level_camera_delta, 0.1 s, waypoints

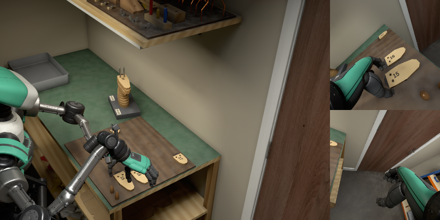R -57 970 995, 1 100 1, 100 -1 5, 61, tips 15 9 124, 21 85 126, 4 85 125, -12 86 122, -28 88 109. L -169 1201 1285, 2 100 1, -82 2 -58, 67, tips 16 -5 125, 24 -87 125, 6 -87 126, -10 -40 66, -21 -39 59. Base. Camera 1248, 2 56 83, 100 -3 0

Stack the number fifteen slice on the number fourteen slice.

R501501500500499501499t500499500i500500500m500500500r500500500l500500500 L501514501500501501493t499496500i500505500m500505500r500500500l500500500 B500500500
